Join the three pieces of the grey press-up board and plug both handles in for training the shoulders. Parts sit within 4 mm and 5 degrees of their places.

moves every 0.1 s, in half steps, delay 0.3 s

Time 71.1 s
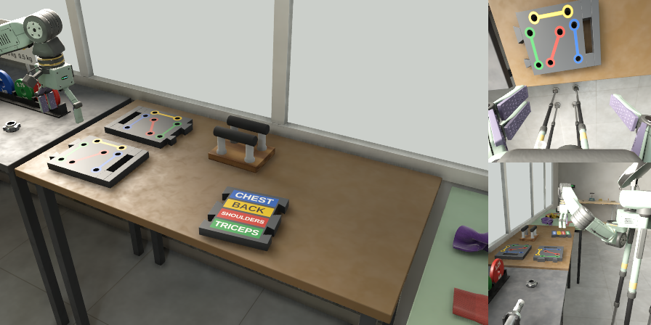C533 R371647544500600500580500440120e288618559

hold
B505501500
B518504500
B533508500
B543511500
B542511500
B533509500
B516504500
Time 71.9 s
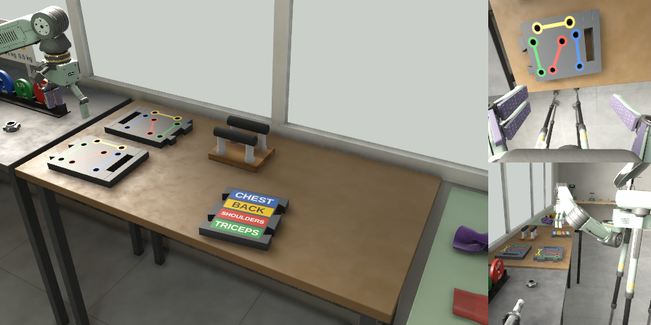C533 R374647552500600500580500440120e290618565

hold
hold
hold
hold
hold
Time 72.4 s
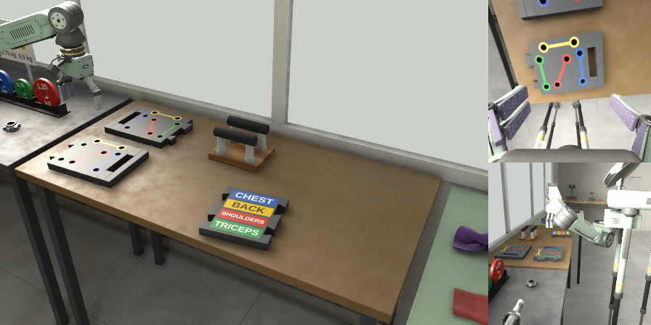C533 R379646563500600500580500440120e296618578

hold
R502506516500500500460
R503512536500500500460
R504520558500498500460
R507526574500498500460
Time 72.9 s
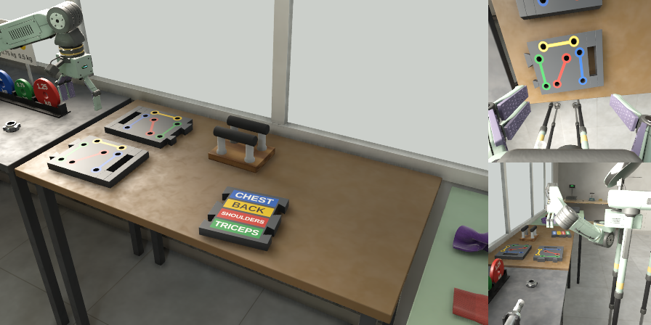C533 R379647563500600500580500440120e295618577

R509530590500496500460
R508532596500496500460
R509534602502494500460
R509536602502494500460e512520510
R511536602502496500466e515512508
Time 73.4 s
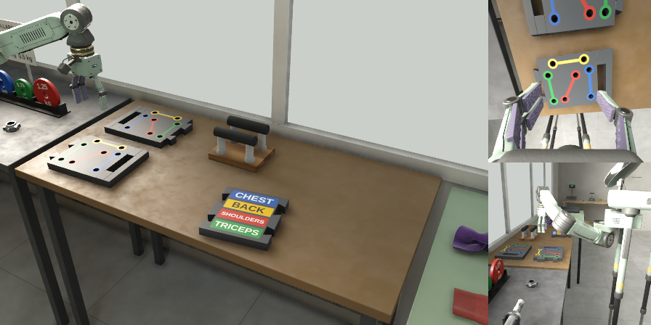C533 R380653581500600499581500442083e296624580

R509534602502496500500e514494502
R508532600502494500500e521494503
R508532600e527506508
R511534602504496497500
R511534602504496497500
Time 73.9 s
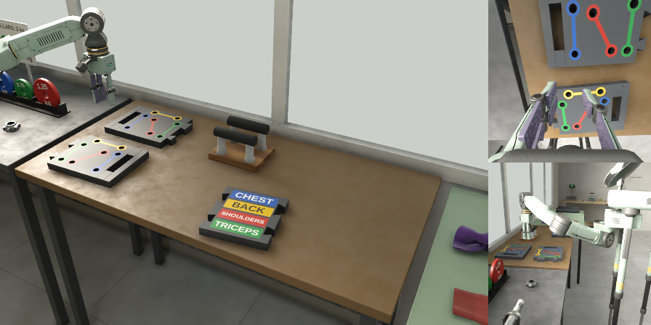C533 R383662607499600499584500445037e300628583

R509532594502496500500
R508528586502496500500
R507522566
R505516548
R502508528
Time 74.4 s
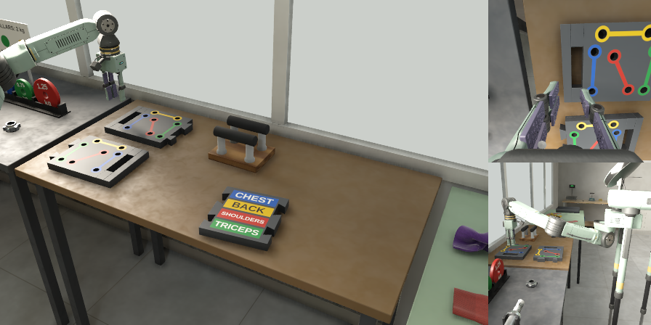C533 R386670632500600499586500449035e310632586

hold
hold
hold
hold
R503512493
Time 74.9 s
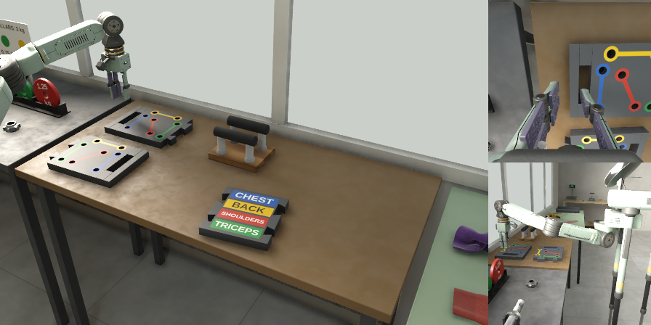C533 R386673641500600500586500449035e317634587

R504528487500498500500
R504546483
R504554483500498500500
R504558485
R503554492
R501550496
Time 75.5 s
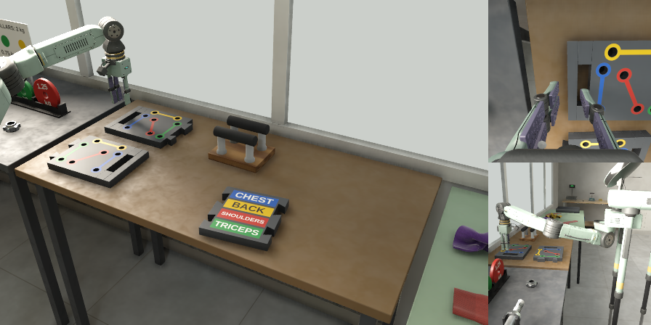C533 R387678638500600500587500450035e315636587

R500540500
R500528500
R500518500500500500465
R500510500
hold
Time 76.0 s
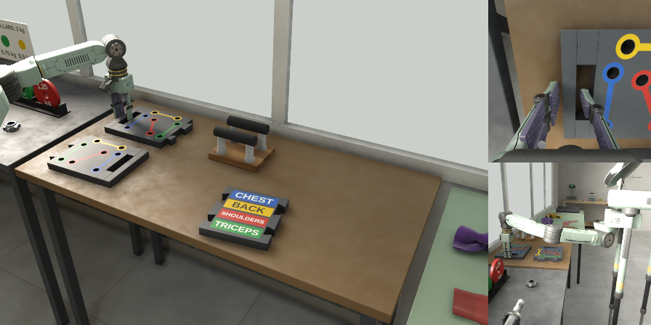C533 R388692636500600500587500450035e311642589

hold
R500500500
hold
hold
R500492500498500498500
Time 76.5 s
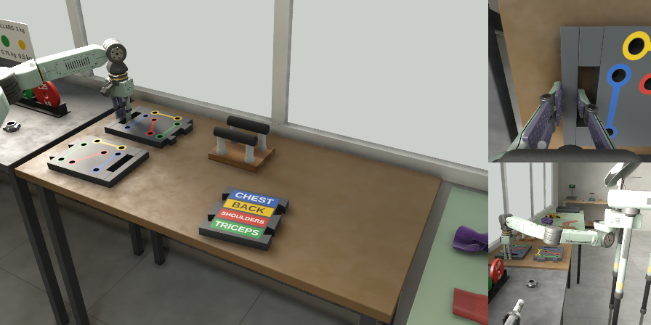C533 R387694636500600500587500451022e311644589

R500484500497500494500
R500466500
R500454498497500496500
R502452498
R500458500
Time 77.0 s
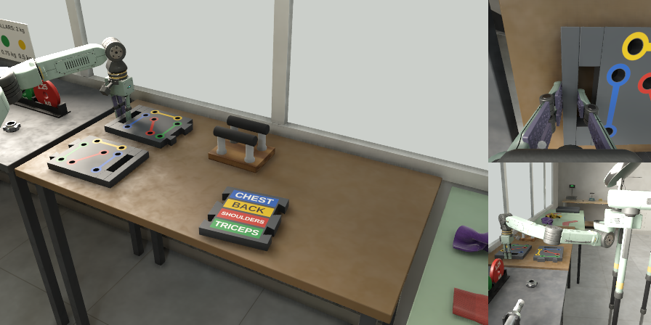C533 R387693637501600500587499451022e311643589

R500474500
R502486500497500494500
hold
R500498500
hold
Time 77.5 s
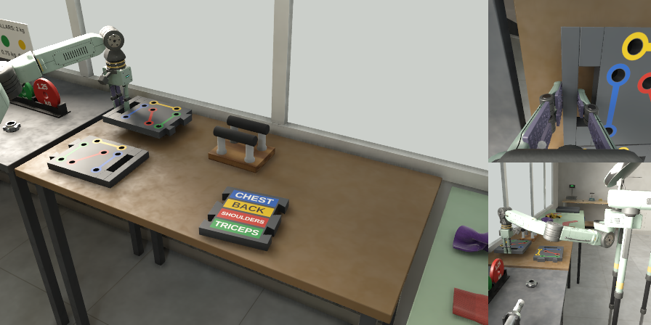C533 R387684636501600499587498451022e312639588

hold
hold
R500496498497500494500
hold
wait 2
R496498484
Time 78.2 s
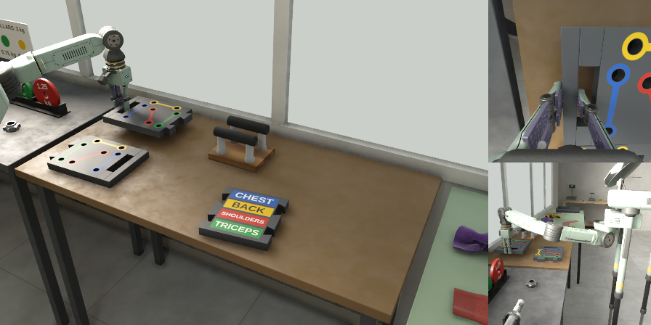C533 R388684636503600498587496451022e312639588

R493496467
R490494443
R489494425498498498500
R490496404
R494494388495498497500
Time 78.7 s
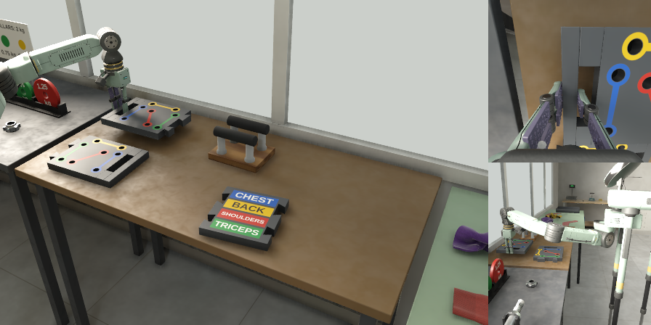C533 R387684632503600499587497451022e309639588

R497494383493498497500
R501494379494496499500
R507496380496496499500
R513496381496496499500
R519494382494496499500
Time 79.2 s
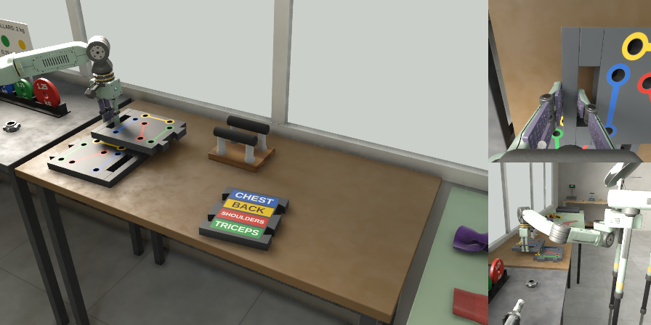C533 R384684605503600499588497453022e297638585

R527494381494496499500
R536494384495496497500
R540496385495496497500
R547494388495496497500
R551494392496496499500e579472499
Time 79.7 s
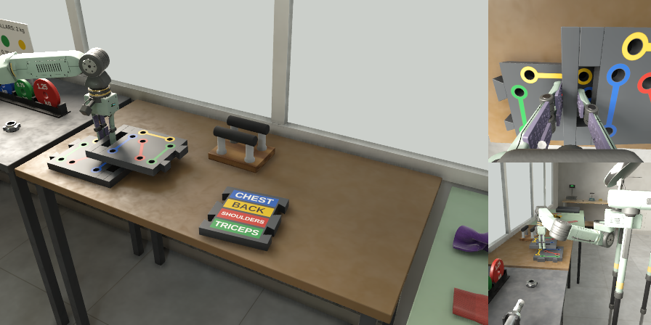C533 R388683575501600498590499457022e297633584

R559494392496496499500e591474497
R562496398495496497500e600508504
R567496404e607514499
R570496407495498495500e607502487
R563498418495498497500
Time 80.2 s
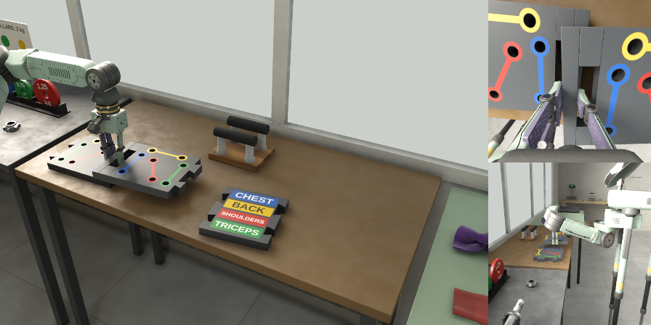C533 R400683546499600498592500461022e316626584

R553502436
R536510458
R521514477
R509508491
hold
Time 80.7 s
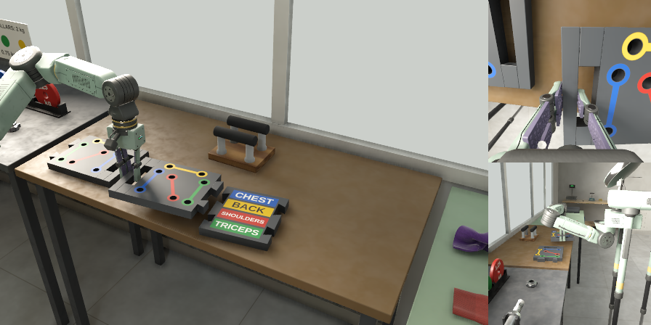C533 R416683525499600496593500463022e341626581

hold
hold
R502498502
R506500501499498496500
R506504501
R502506500499500494500
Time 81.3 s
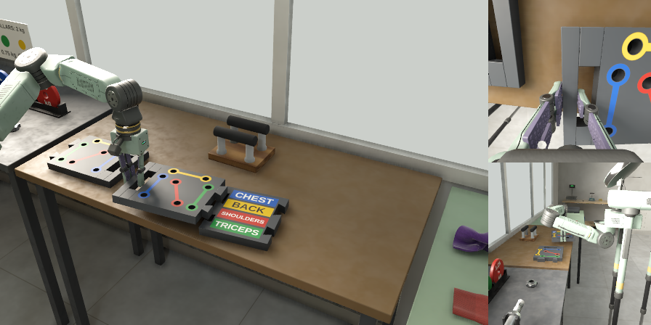C533 R417685524499600496593499463022e345627580

R500506500
R500504502
R503500504
R505498503
R505498503
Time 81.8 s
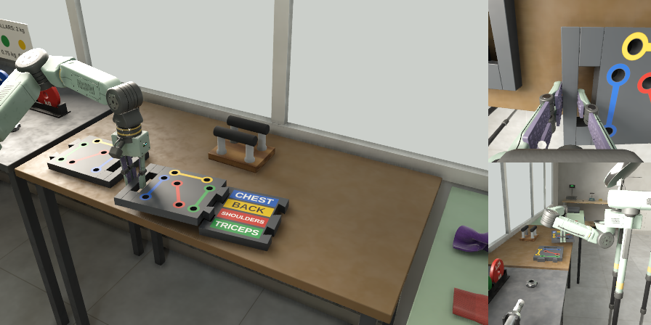C533 R418687524501600496593498463022e345627580

R505498503
R503500506502500498500
R503502504503500495500
R500504498503498495500e506502497
R497502492503498495500e508514501
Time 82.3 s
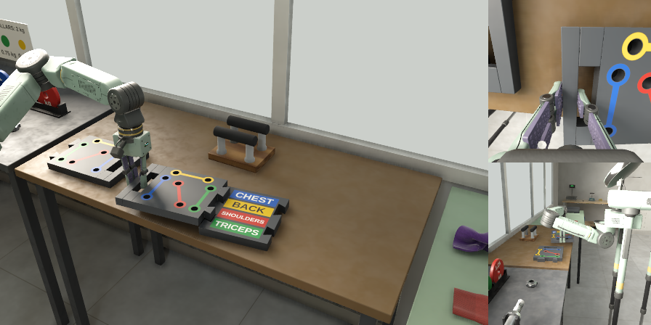C533 R419688525500600496593498463022e345628580

R497500490502496498500e510520503
R499500490502496498500e512516500
R501502494e510510499
R502502500500500498500
R502504502
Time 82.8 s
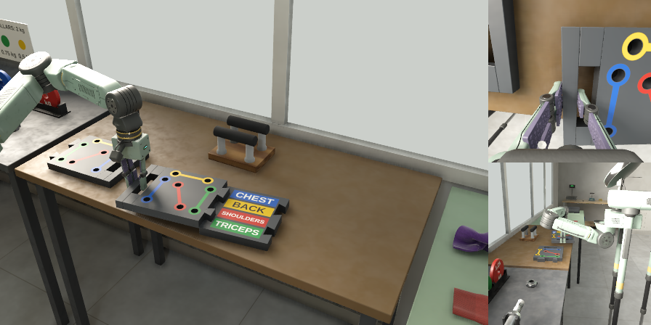C533 R419689524502600500593498464022e347630581

R500506502
R500508500
R500510500
R500512500
R498514500
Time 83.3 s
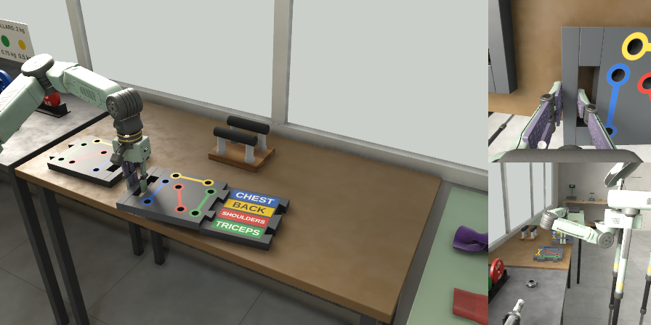C533 R419691523501600500593499464022e348632581

R498512500497500496500
R500508500
hold
hold
R500502500500500502513
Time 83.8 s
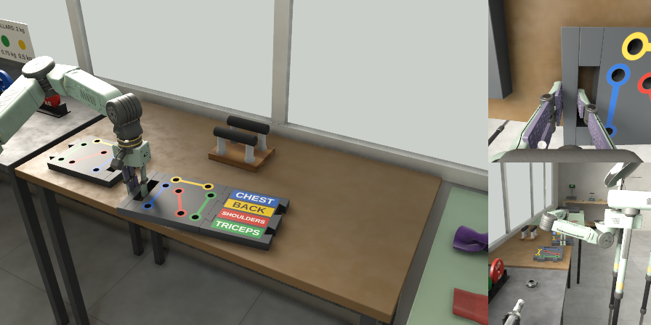C533 R419694523503600500593497464022e348634582

hold
hold
R500498500
R500486500
R500472502
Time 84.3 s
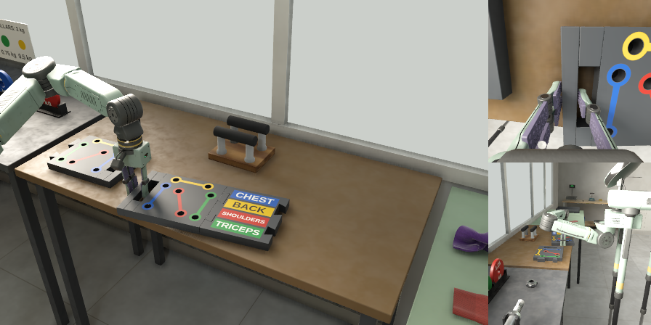C533 R419695523502600500593498464030e348634581

R497454505
R492446513500502500500
R480454541500504500500
R468472571500506500500
R460492587500508502500
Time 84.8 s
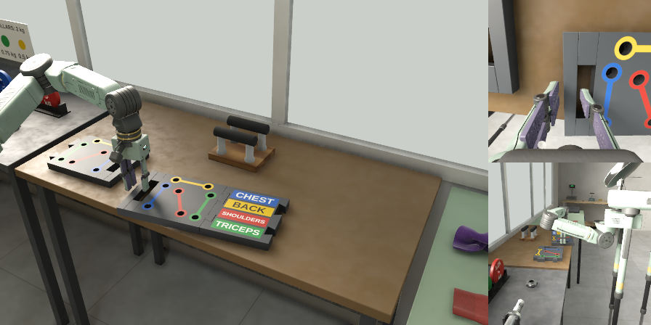C533 R418688524502600500593498463035e347631581

R458502589501510504500
R461506582501510504500
R466506576500508502500
R474504558
R480504541502504502500
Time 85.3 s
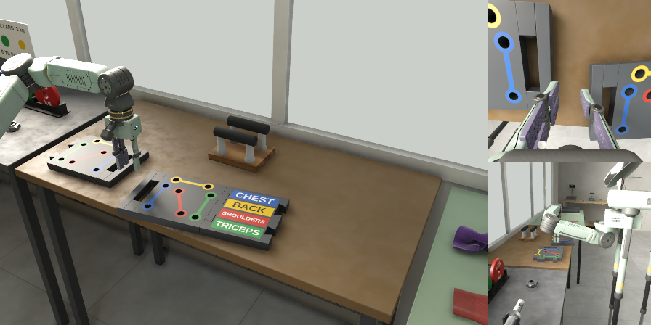C533 R410683543501600500590499457035e332633585

R489502522
hold
R500500500500500500500
hold
R500502500
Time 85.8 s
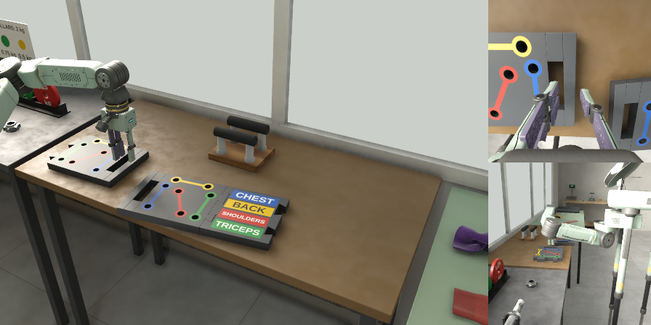C533 R405684555500600500589500454035e321636587

R500516500
R502532500
R502542500
R502542500
R500530500
R500520500500500500465
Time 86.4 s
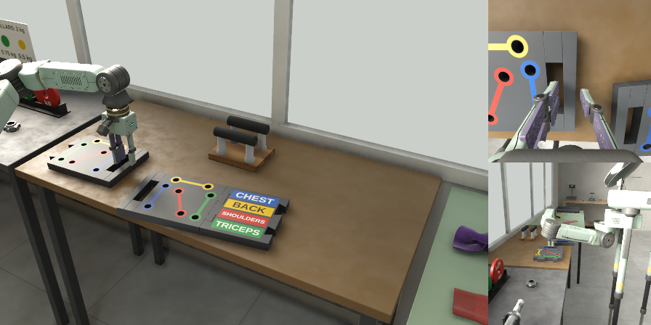C533 R405688555500600500589500454035e321637588

R500510500
R500506500
hold
hold
hold
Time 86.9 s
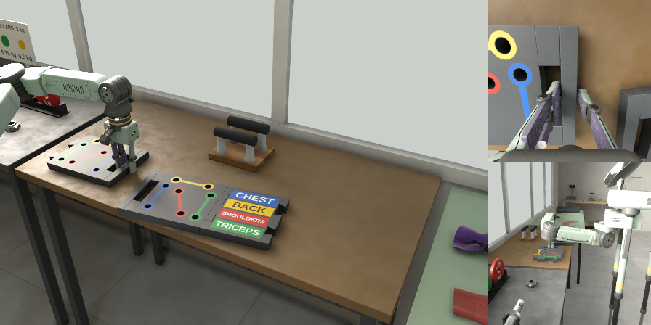C533 R405694555500600500589500453025e321641589

R500500500
R500492500500500502500
R500484500503500504500
R500468500503500506500
R500456500
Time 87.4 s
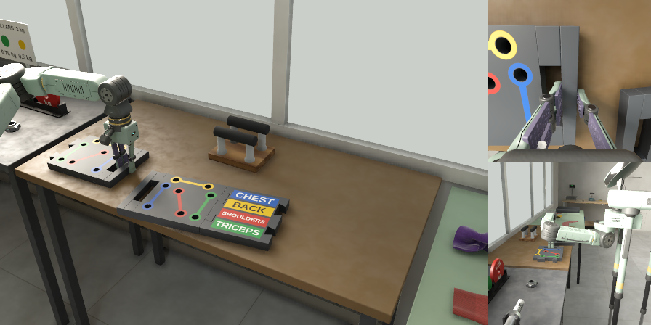C533 R405694555500600500589500454022e321641589

R498452500503500506500
R498460500
R500476500
hold
hold
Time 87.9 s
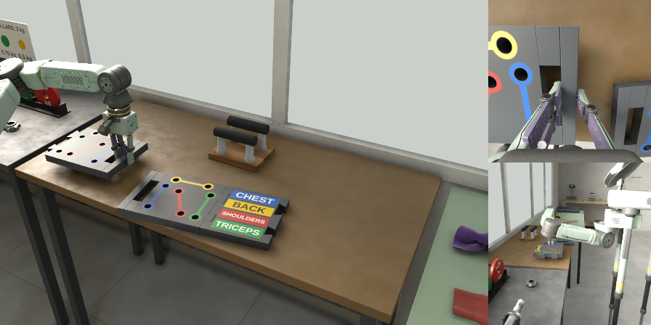C533 R405686555498600501589502454022e323637588

hold
R498482500
R498468500
R500462500503500504500
R500466500
R500478498
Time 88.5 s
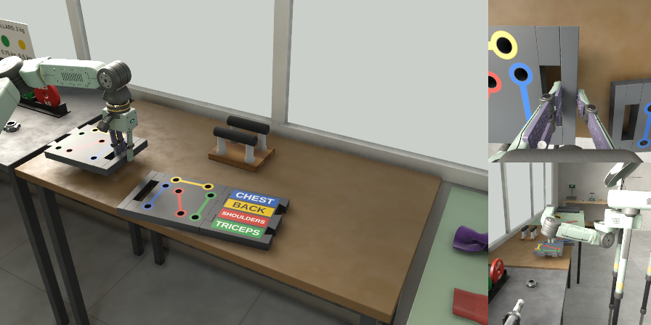C533 R405683555498600501589502454022e323635587

hold
R500496500
hold
hold
hold
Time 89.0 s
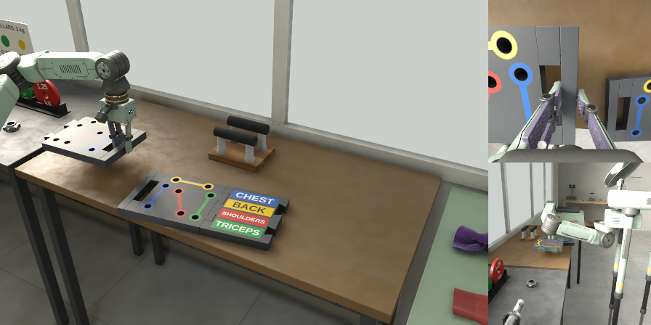C533 R405677555498600501589502454022e323632586

hold
B500497500
B500494500
R500498500503500506500 B501491500
B502489500
R500498500 B503486500
B503483500
B503480500
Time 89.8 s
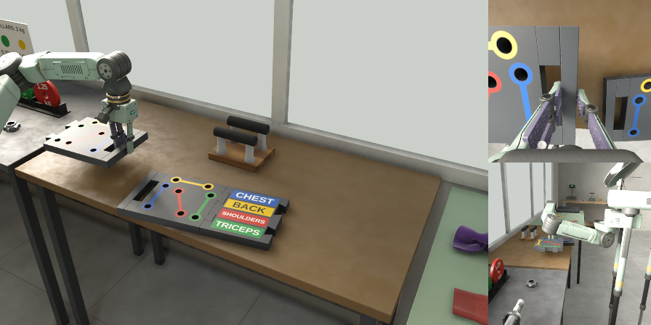C533 R407677554497600501589503454022e325632585

B503478500
B503476500
B504473500
B505470500
B505467500
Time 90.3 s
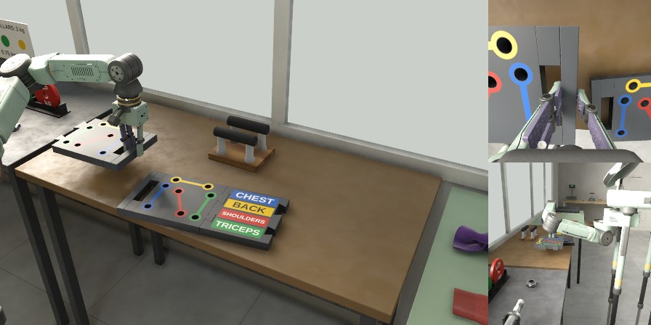C533 R415677549497600502589503454022e334632581

B505465500
B505464500
B506462500
B506460500
B507458500
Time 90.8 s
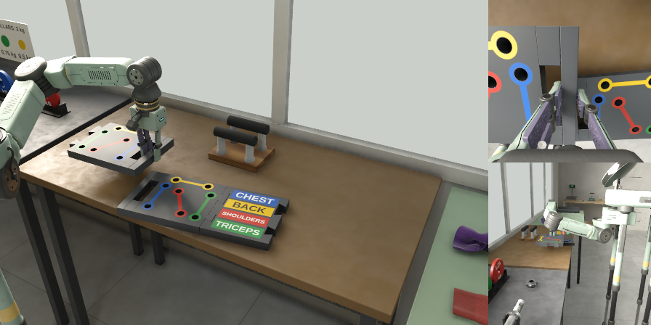C533 R429677542497600502589503454022e348632573

B507457500
B507457500
B506456500
B507454500
B507453500
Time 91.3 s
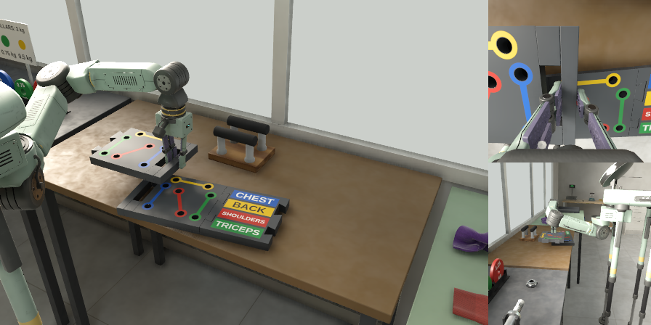C533 R448677532497600502589503454022e367632563

B507453499
B507453499
B507453500
B507452500
B507452500
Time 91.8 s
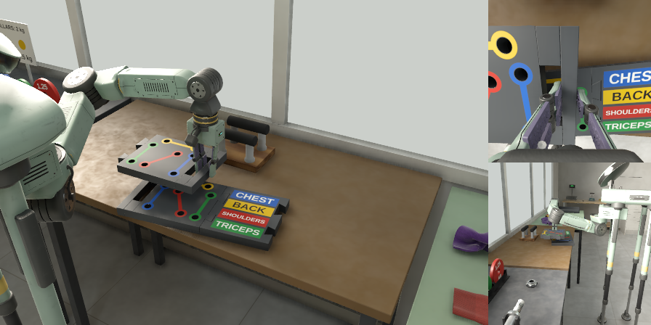C533 R467677522497600502589503454022e388632552

B508452500
B508453500
B507454500
B506455500
B506456500
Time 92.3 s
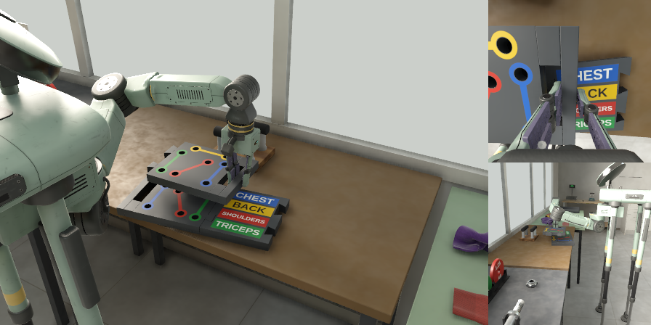C533 R491677508497600502589503454022e410632540

B507458500
B507459500
B506460500
B506461500
B506463500
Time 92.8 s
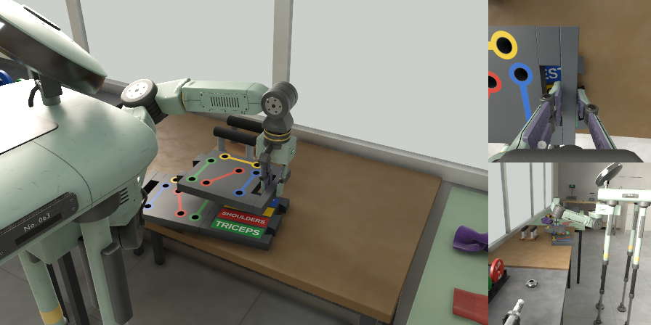C533 R512677497497600502589503454022e431632529

B505466500
B505468500
B504469500
B504472500
B504474500
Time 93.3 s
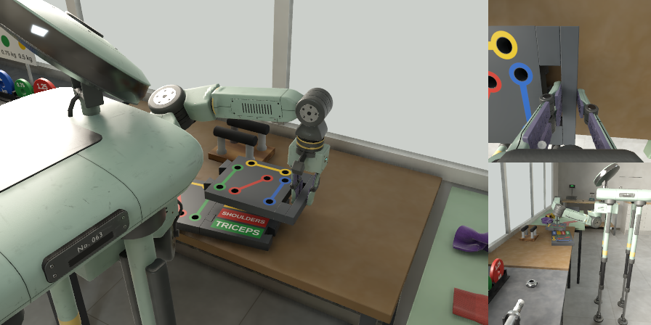C533 R530677488497600502588504454022e449632519

B504477500
B503479500
B503482500
B502485500
B502488500
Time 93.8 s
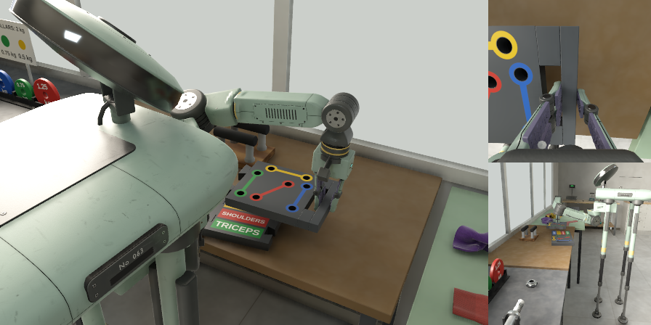C533 R542677482497600502589503454022e462632512

B501491500
B501494500
B500497500
hold
hold
